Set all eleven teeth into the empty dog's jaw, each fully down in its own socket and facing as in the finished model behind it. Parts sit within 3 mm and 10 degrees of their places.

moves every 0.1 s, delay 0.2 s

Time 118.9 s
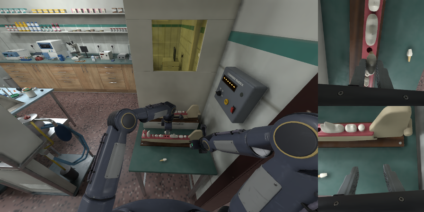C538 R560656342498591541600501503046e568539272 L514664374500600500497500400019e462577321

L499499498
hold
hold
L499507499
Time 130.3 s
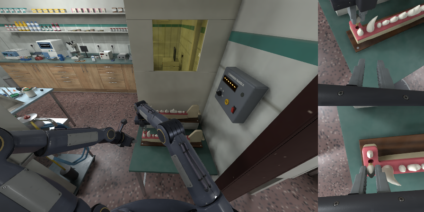C538 R470665381500600500600500496015e511588317 L457650348535583544587489451022e412546272

L474507492493482506500
L474507491493482506500
L474507491492483506500
L474507492493483506500
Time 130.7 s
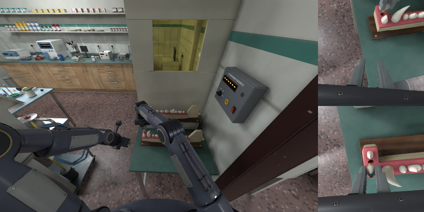C538 R470665381500600500600500497015e511588317 L446653345518589542596492475022e419542271

L479505493494486505500
L484504494496489504500
L492502496498494503500
hold
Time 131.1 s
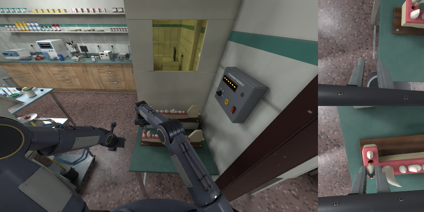C538 R470665381500600500600500497015e511588317 L436656342503593536600498497022e423541272

L501499499
L501499499500500500500
hold
R501500499
R501506499
